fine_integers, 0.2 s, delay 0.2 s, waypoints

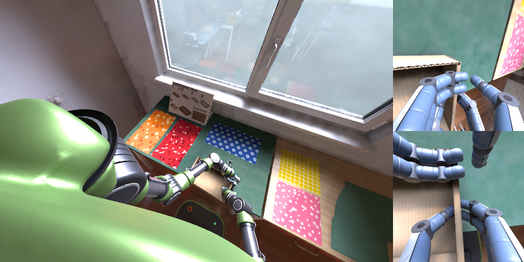R 347 -87 36, 44 -3 -90, -4 -100 2, 4, tips 0 -13 146, 12 9 146, -12 8 145. L 412 -91 69, -2 -51 -86, -4 -86 51, 7, tips 0 31 146, 12 7 135, -12 7 135. Base. Camera 93 32 1010, 50 25 -83, 45 -89 0
34749,-8668,3635,30360,-531,7032,383,0,-1251,14586,1151,894,14599,-1151,789,14469,41164,-9064,6859,26022,-620,-150,657,0,3107,14557,1152,733,13477,-1152,748,13487,0,0,0

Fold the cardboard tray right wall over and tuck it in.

34743,-8529,3587,30376,-535,7055,80,0,635,13707,1152,-547,13912,-1152,-536,13921,41127,-9126,6151,26041,-624,-204,1970,0,3075,14485,1151,-186,14218,-1152,-177,14209,-10,2,0
